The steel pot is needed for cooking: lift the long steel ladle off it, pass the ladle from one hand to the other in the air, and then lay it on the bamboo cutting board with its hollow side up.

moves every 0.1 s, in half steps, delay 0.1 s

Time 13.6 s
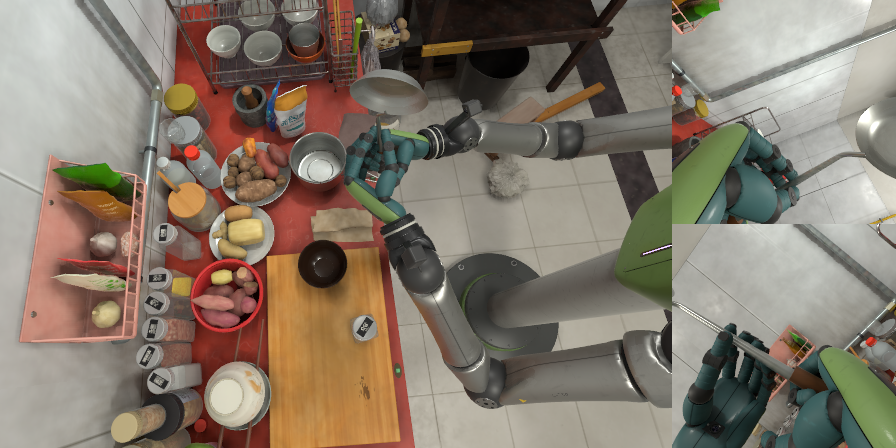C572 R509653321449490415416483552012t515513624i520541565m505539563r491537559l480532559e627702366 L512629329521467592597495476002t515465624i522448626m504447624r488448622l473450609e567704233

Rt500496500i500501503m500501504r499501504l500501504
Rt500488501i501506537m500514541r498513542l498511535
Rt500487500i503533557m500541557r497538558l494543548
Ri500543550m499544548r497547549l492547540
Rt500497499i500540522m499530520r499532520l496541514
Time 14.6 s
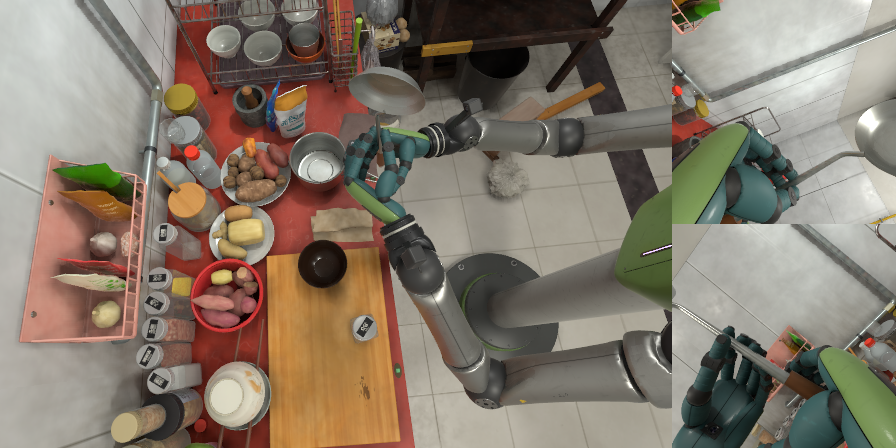C572 R510653324449490415416483552072t515502624i521588625m504588625r487589622l473589609e628702368 L512629329521467592597495476002t516464624i522447626m504447624r488448622l473450609e567704233

R536518580e547484595 L484500456497498501500
R542522585t500501500e557476605 L472500429491498501500
R547524589r500501500l499503499e564460614 L465500412485498499500
R546522580499500502500e562438615 L465502407477496498500
R542518568 L465504407468494500500
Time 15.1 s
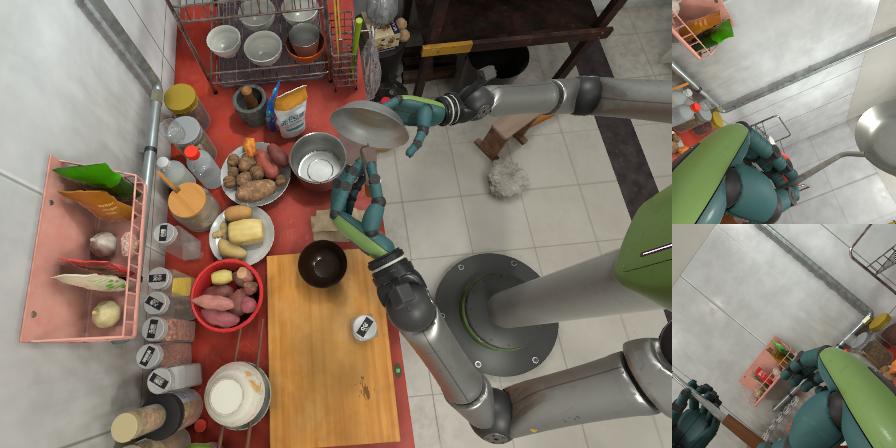C572 R521659346449490415417483552072t515503624i521590625m504590625r488590622l473589609e642696393 L505629313519475595597493479002t516464624i522447626m504447624r488448622l473450609e566699219

R528514546 L468506415466492499500
R514508522 L471506424465492498500
L475510432463494498500
L474512436462494499500
L476514436464492500500
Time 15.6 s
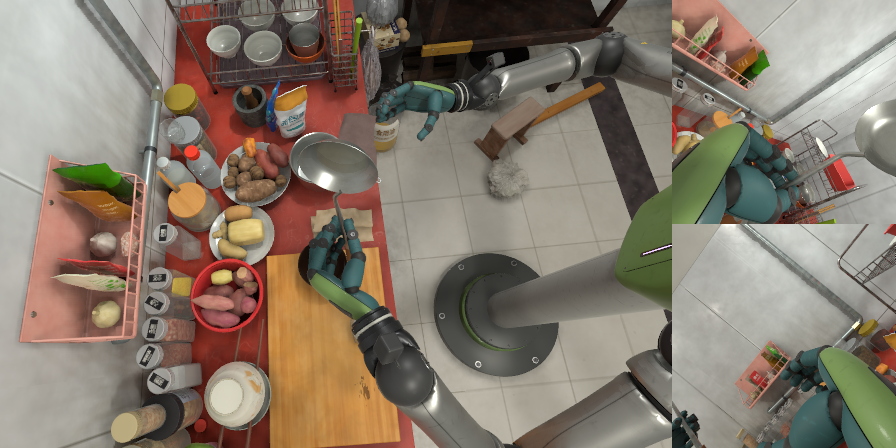C572 R527662354449489415417483553072t515503624i521590625m504590625r488591622l473590609e650682410 L496633292512508599599487489002t516464624i522447626m504447624r488448622l473450609e565683199

L477514439464492500500t501485495i498512495m500503499
L478520441463492498500
L477522443463492498500
L479526446462494499500
L478528448462494499500
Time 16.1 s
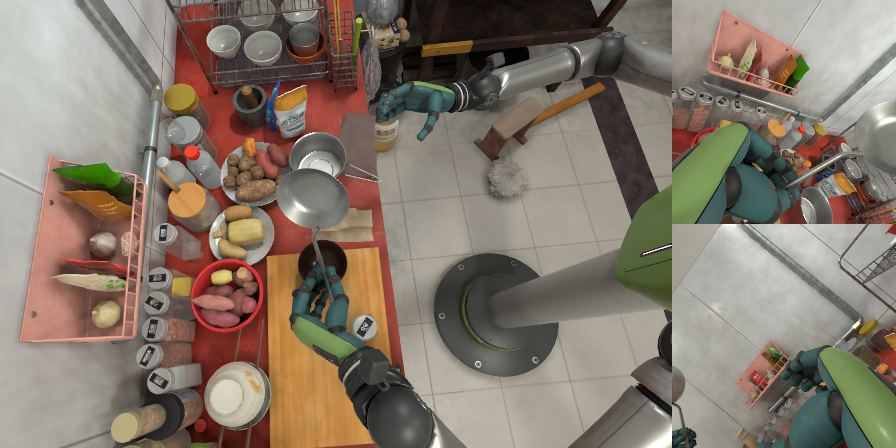C572 R527662354449489415417483552072t515503624i521590625m504590625r488591622l473590609e650682410 L489640275505542591599485502002t515465624i521447626m504447624r488449622l473450609e565668187

L480532448465492498500
L481536451464492500500
L480540453462492499500
L481542457463492498500
L483548458465492498500
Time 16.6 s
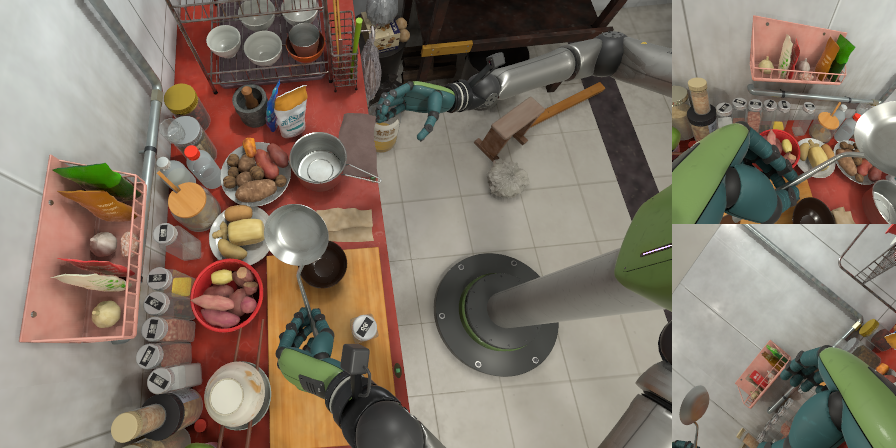C572 R526662354449489415417483552072t515503624i521590625m504590625r488591622l473590609e650682410 L482651261499570571598488514002t515465624i521448626m504447624r488449622l473450609e566657182

L484552461464492500500
L483558462462494499500
L484562467463494498500
L486572468465492498500
L487584466466492499500
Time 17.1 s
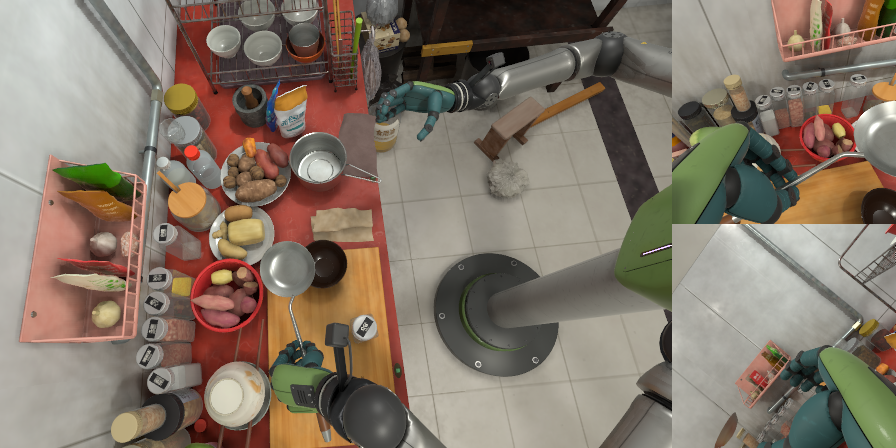C572 R526662354449489415417483552072t515503624i521590625m504590625r488591622l473590609e650682410 L477668249496590543597494524002t515465624i521448626m504447624r488449622l473450609e565655182

L488594468468494500500
L488598473475494500500
L490602475481496500500
L491604478487498500500
L494606481494498500500
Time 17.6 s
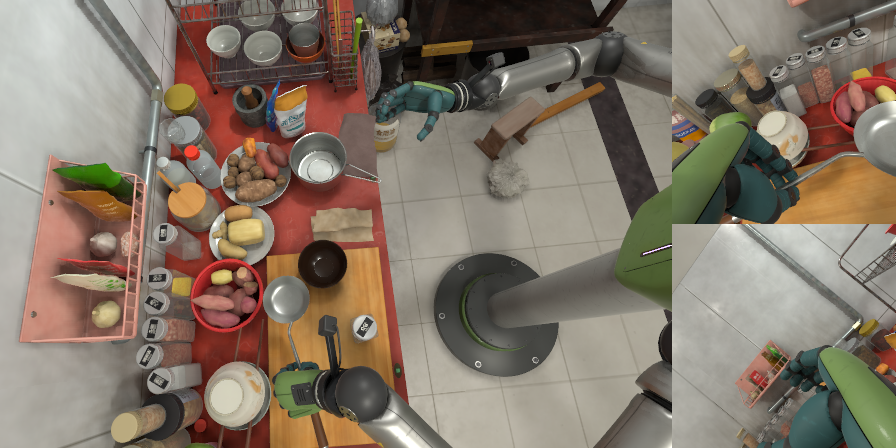C572 R527662354449489415417483552072t515503624i521590625m504590625r488591622l473590609e650682410 L474695240494598520596500529002t515465624i521448626m504448624r488449622l473450609e566659183

L496602486
L499598491
L498594493
L499580496
L501564498
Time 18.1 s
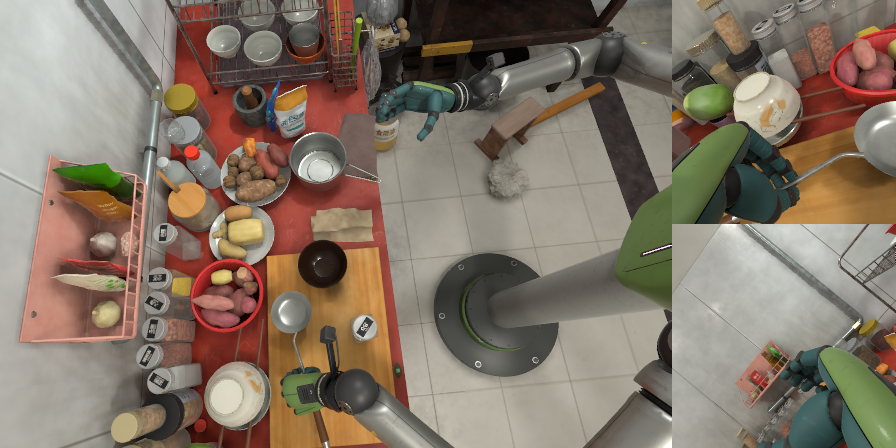C572 R526662354449489415417483552072t515503624i521590625m504590625r488591622l473590609e650682410 L472722237494598518595500530002t515465624i521448626m504448624r488449622l473450609e568668184

L501540498
L501516498
hold
hold
Lt500484495i499513495r500501500
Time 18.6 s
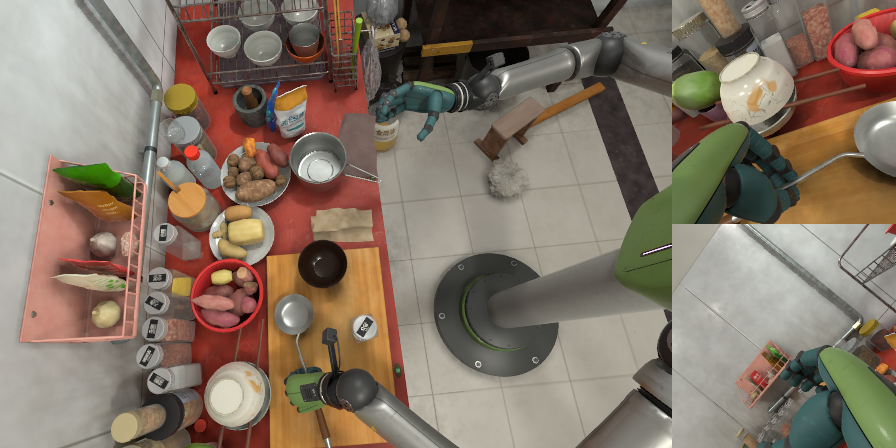C572 R527662354449489415417483552072t515503624i521590625m504590625r488591622l473590609e650682410 L472729237494598519595500530002t515465624i521448626m504448624r488449622l473450609e569672186

hold
hold
L500496500
hold
hold
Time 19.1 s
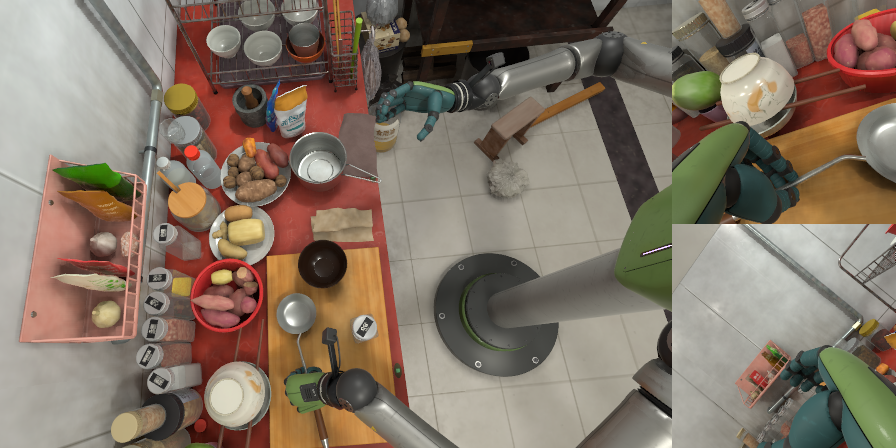C572 R526662354449489415417483552072t515503624i521590625m504590625r488591622l473590609e650682410 L472729237494598519595500530003t515465625i522448626m504448624r488448622l473450609e569672186

hold
L499502502
L499506504504496501500e497500501
L498508506508492503500
L499508504506494502500
L499510502
L499506502
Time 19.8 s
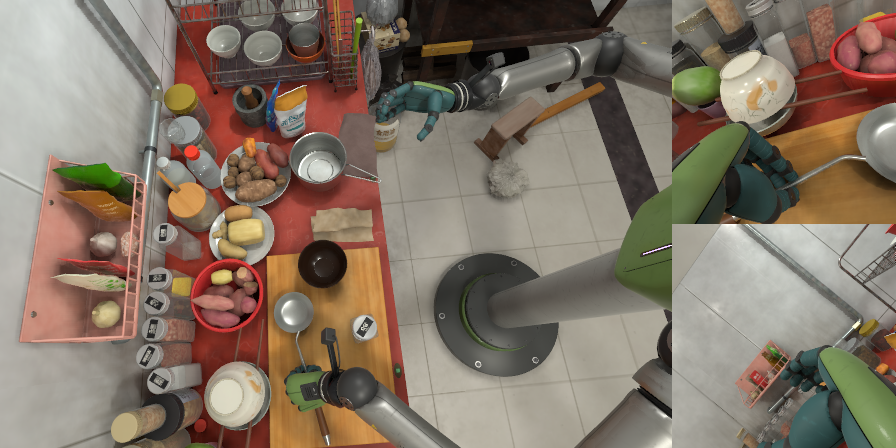C572 R527662354449489415417483552072t515503624i521590625m504590625r488591622l473590609e650682410 L472730238492597522594500534003t515466625i522448626m504448624r488448622l473450609e569673186

hold
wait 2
Lt502483494r500502499
hold
L500502500
hold
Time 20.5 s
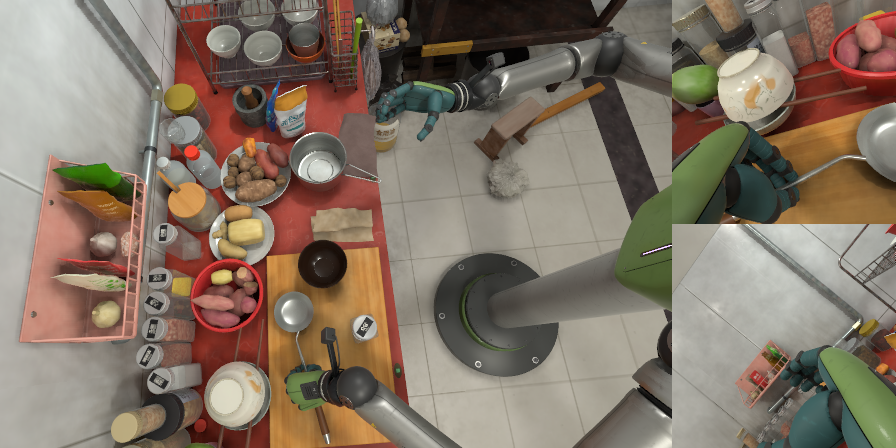C572 R527662354449489415417483552072t515503624i521590625m504590625r488591622l473590609e650682410 L472731238492597522594500534002t515465625i522448626m504448624r487448622l473450609e569673186

hold
Lt501487495i499509496m500502499l500501500
Lt500495499i499504499m500501500r500501500
Lt500501500i500499500m500499500r500499500l500499500
Lt500501500i500499500l499498500
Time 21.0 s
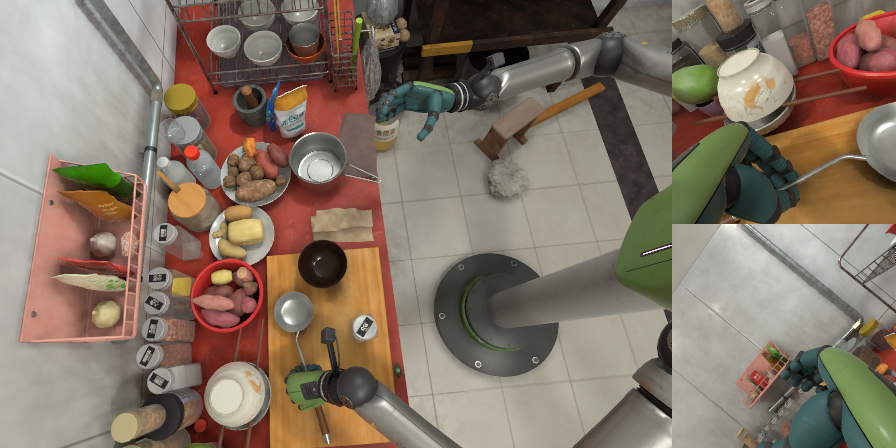C572 R527662354449489415417483552072t515503624i521590625m504590625r488591622l473590609e650682410 L472731238492597522594500534003t515466624i522448626m504447624r487448622l473450609e569673187

Lt500501500i500498500m500498500r500498500
Lt500501500i500494501m500497500r500497500l500497500
Lt500504499i500491500m500494500r500493500l500495500
Lt500509499i501481498m500489500r501490500l500483500
Lt500507500i500491498m500490501r501492499l500485500
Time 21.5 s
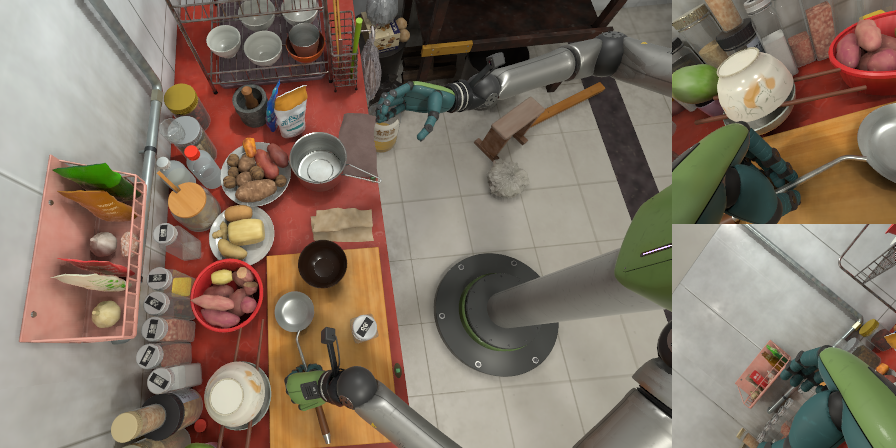C572 R527662354449489415417483552072t515503624i521590625m504590625r488591622l473590609e650682410 L472731238492597522594500534010t515469625i521445627m504444624r487444622l472446609e569674187

Lt500502500i500492499r500492500
L500498500t500498500m500497501l500496500
L501484498
L501464498
L501444498
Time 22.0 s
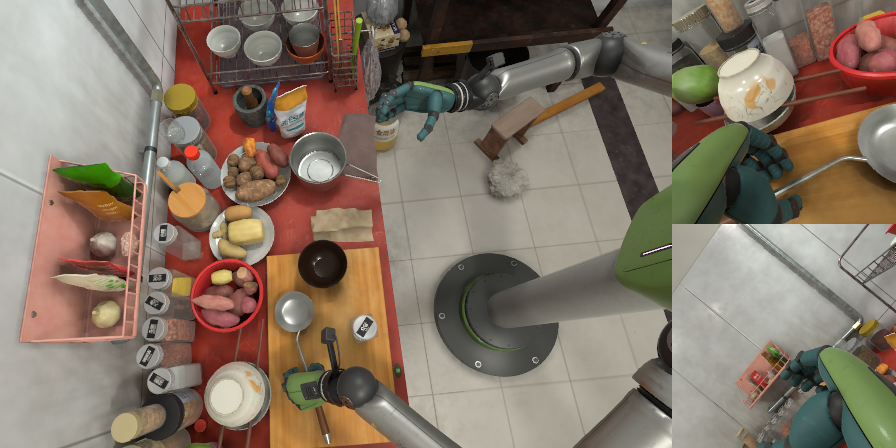C572 R526662354449489415417483552072t515503624i521590625m504590625r488591622l473590609e650682410 L472730238492597522594500534026t515474624i521433625m504433625r488433622l472431610e569673186

L501430496502500501500
L503420491
L505416487
L505422487
L504434489
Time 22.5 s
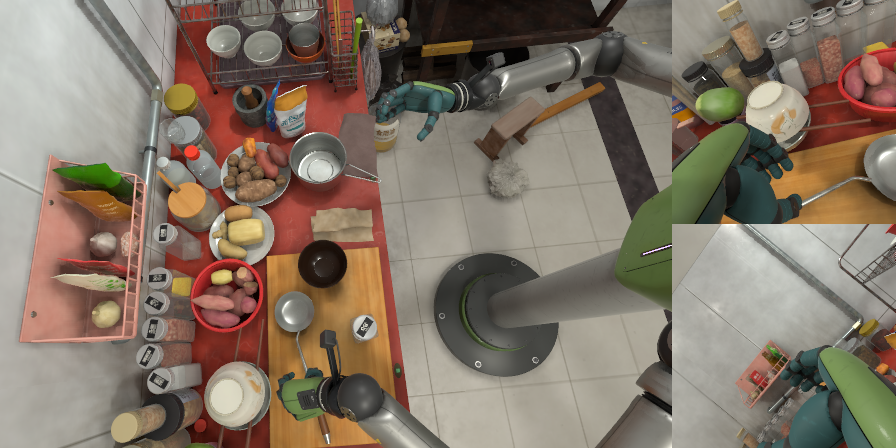C572 R527662354449489415417483552072t515503624i521590625m504590625r488591622l473590609e650682410 L473711236491597522594500534025t515473624i521433625m504433625r488433622l472431610e569663181

L503464492
hold
hold
L500500500
hold
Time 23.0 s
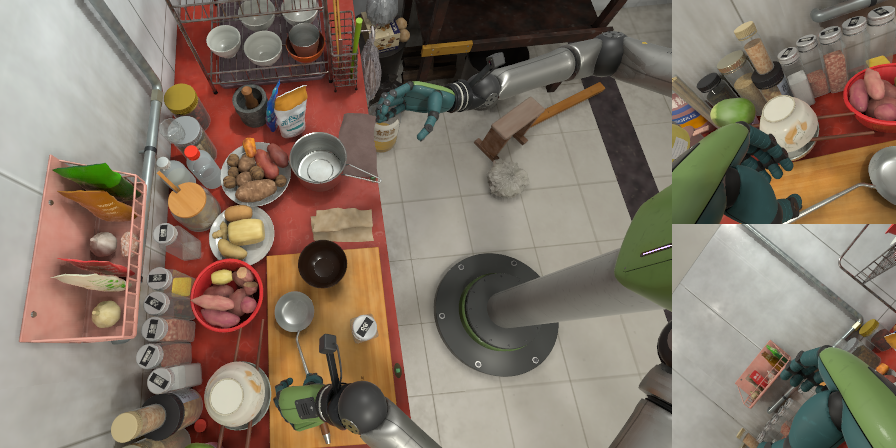C572 R527662354449489415417483552072t515503624i521590625m504590625r488591622l473590609e650682410 L474702235492597522594500534025t515473624i521433625m504433625r488433622l472431610e569657179

hold
hold
hold
hold
hold
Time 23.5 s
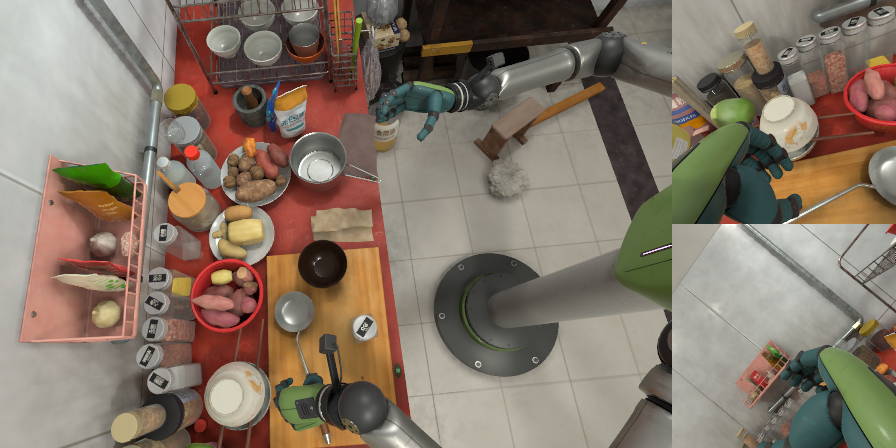C572 R527662354449489415417483552072t515503624i521590625m504590625r488591622l473590609e650682410 L474702235492597522594500534025t515473624i521433625m504433625r488433622l472431610e569657179

done
